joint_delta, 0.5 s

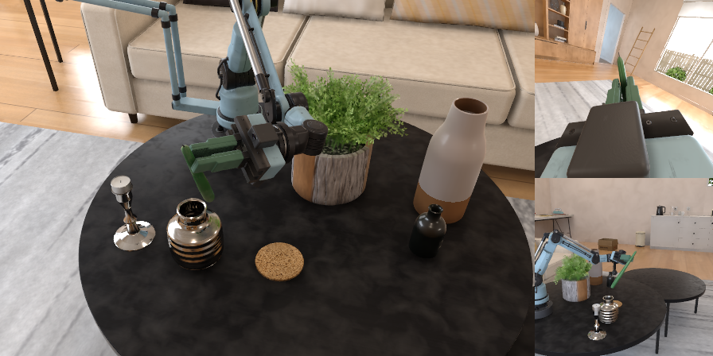R joints -35 30 123 -102 77 64, 511 108 755, 72 -66 20, -66 -58 47, 13. Camera 1006 341 1159, -75 -20 -63, -25 97 0

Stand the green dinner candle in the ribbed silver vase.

R507538536391682576487
